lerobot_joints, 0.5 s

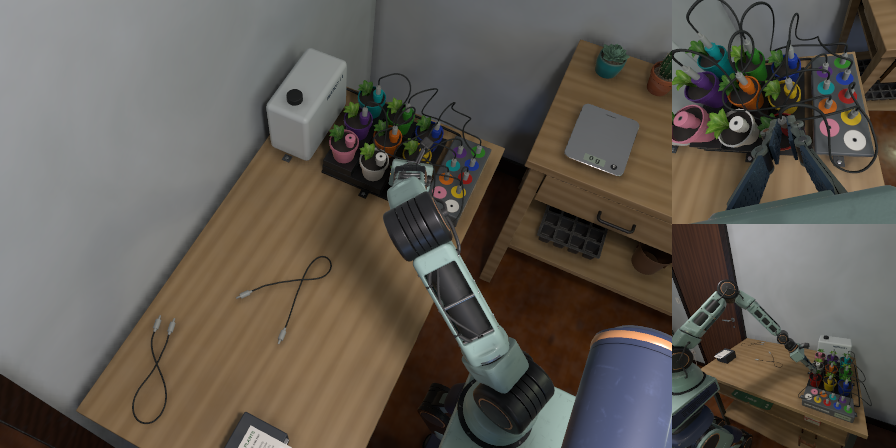R joints 18 46 -35 105 28 1 11, 429 -516 146, 17 -62 -76, -96 -26 0, 12. Torso joints 400. Base. Camera 179 416 1511, 22 -44 -87, -89 -46 0
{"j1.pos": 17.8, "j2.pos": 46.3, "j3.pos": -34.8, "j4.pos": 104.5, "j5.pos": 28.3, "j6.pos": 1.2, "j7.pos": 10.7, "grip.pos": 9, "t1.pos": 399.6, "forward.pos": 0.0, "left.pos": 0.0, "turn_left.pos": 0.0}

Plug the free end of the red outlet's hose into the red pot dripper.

{"j1.pos": 18.7, "j2.pos": 46.7, "j3.pos": -33.7, "j4.pos": 104.7, "j5.pos": 28.3, "j6.pos": 0.1, "j7.pos": 10.7, "grip.pos": 0, "t1.pos": 399.6, "forward.pos": 0.0, "left.pos": 0.0, "turn_left.pos": 0.0}
